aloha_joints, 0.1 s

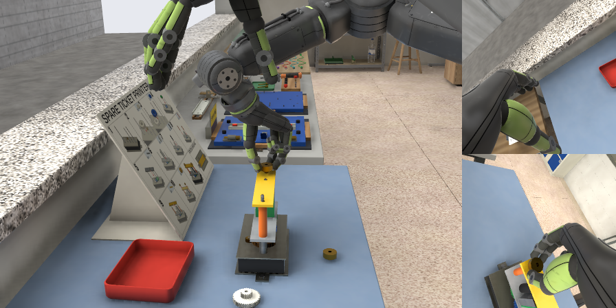R joints 112 30 -135 67 115 -105 167, 496 -346 154, -1 0 -100, -81 -59 0, 17, tips 16 30 124, 24 61 125, 6 62 125, -10 40 64, -21 40 57. L joints 112 21 -74 80 -106 98 -124, 551 67 410, 0 0 -100, -100 0 0, 96, tips 15 12 123, 21 -106 124, 4 -106 125, -13 -107 122, -28 -104 102. Torso joints 417. Base. Camera 503 619 513, 6 -94 -33, -100 -5 -3
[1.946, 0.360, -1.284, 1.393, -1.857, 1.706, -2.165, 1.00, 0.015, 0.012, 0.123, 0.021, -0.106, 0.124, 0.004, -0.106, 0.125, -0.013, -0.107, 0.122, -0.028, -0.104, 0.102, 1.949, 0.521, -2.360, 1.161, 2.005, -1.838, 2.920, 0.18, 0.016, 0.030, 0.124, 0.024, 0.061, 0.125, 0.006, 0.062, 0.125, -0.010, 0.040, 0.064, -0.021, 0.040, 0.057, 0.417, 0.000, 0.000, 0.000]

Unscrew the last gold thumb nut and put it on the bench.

[1.948, 0.359, -1.283, 1.392, -1.856, 1.708, -2.165, 1.00, 0.015, 0.012, 0.123, 0.021, -0.106, 0.124, 0.004, -0.106, 0.125, -0.013, -0.107, 0.122, -0.028, -0.104, 0.102, 2.017, 0.549, -2.383, 1.339, 1.869, -1.751, 2.755, 0.02, 0.016, 0.049, 0.117, 0.022, 0.051, 0.122, 0.006, 0.053, 0.121, -0.010, 0.040, 0.061, -0.021, 0.040, 0.055, 0.416, 0.000, 0.000, 0.000]
